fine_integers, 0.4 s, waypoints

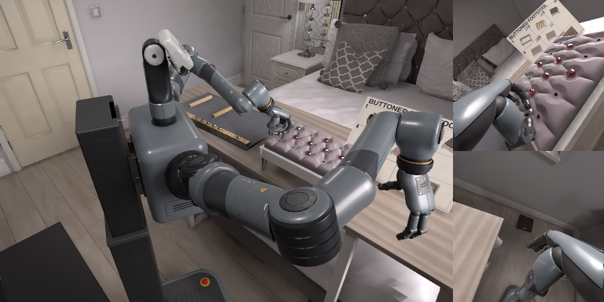R 514 -394 243, 2 45 -89, 0 -89 -45, 96, tips 17 -13 122, 29 102 125, 6 107 124, -18 107 121. L 509 136 164, 1 0 -100, -100 -8 -1, 7, tips 17 -30 107, 25 -61 109, 6 -45 63, -14 -43 56. Base. Camera -56 -713 767, 31 77 -56, 92 -38 -2
51445,-39359,24321,-26768,97,-195,9600,1733,-1307,12184,2864,10193,12479,560,10681,12441,-1798,10687,12071,50882,13556,16376,-23100,21285,-110,665,1726,-2981,10745,2523,-6114,10903,560,-4477,6338,-1358,-4305,5634,0,0,0

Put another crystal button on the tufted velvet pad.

51449,-39316,24332,-26771,98,-193,9600,1699,-1264,12175,2919,10515,12292,560,10684,12436,-1750,10694,12066,50896,13147,15960,-23084,21271,-62,0,1921,-3712,10521,2524,-5320,10506,560,-4479,6329,-1347,-4309,5626,2,3,1
